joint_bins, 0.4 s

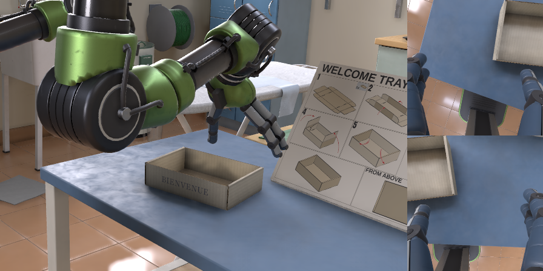R joints 0 -15 121 35 -87 84, 445 -166 163, 38 -8 -92, 3 -99 10, 126, tips 0 -75 146, 12 74 146, -12 74 147. L joints -11 -18 124 28 -77 99, 424 131 163, 37 13 -92, 12 -99 -10, 126, tips 0 75 145, 12 -74 146, -12 -74 147. Torso joints 766. Base. Camera -460 -764 504, 76 58 -30, 62 -78 5

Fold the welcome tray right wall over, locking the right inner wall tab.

128 128 128 128 128 128 255 128 128 128 128 128 128 128 128 128 128 128 128 128 128 128 255 128 128 128 128 128 128 128 128 128 128 128 128 128
